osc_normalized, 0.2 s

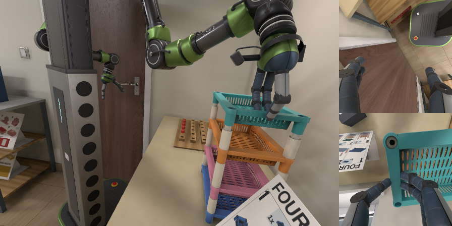R 6 -754 351, 10 -8 -99, 84 54 5, 16, tips 0 -17 144, 12 16 146, -12 16 146. L 207 206 192, 29 -3 -96, -95 9 -29, 126, tips 0 75 145, 12 -74 147, -12 -74 147. Base. Camera -393 -795 437, 75 59 -31, 64 -76 8

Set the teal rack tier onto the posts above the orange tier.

[-0.001, 0.003, -0.048, -0.010, 0.018, 0.001, 0.98, 0.000, 0.000, 0.000, 0.000, 0.000, 0.000, 0.000, 0.000, 0.000, 0.000, 0.000, 0.000, 0.000, 0.000, 0.000, -1.00, 0.000, 0.000, 0.000, 0.000, 0.000, 0.000, 0.000, 0.000, 0.000, 0.000, 0.000, 0.000]
